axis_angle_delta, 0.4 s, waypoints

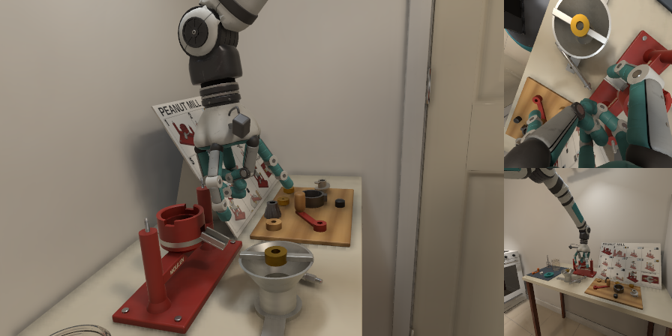R 605 -259 124, -11 10 -99, 72 -67 -15, 15, tips 0 29 98, 56 -18 146, 0 -5 130, 5 -12 115, -93 -30 144. Base. Camera 624 274 320, -7 -96 -27, -99 9 -6

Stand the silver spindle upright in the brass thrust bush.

position: -2.6 -0.2 -3.2; rotation: 0.40 0.37 -0.84 1.8; gripper: 2.6; thumb: 0.0 -0.1 0.3; index: 0.1 0.0 0.1; middle: -0.9 -0.8 -1.4; ring: 0.7 -0.4 -1.2; little: 0.0 0.0 0.0
base: -0.1 0.1 0.0
